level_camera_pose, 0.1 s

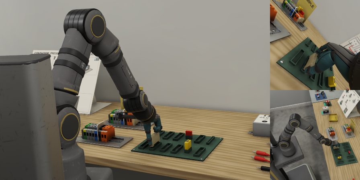R 32 511 1383, 9 98 16, 47 -18 86, 39, tips 13 3 105, 13 74 105, 5 36 62. Base. Camera 555, -2 24 97, 100 7 0
R508628596509598516547482586039t500500500i500500500m500500500 B500500500

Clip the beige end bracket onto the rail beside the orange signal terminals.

R499623602508599515547483586022t500514499i501484499m500500497
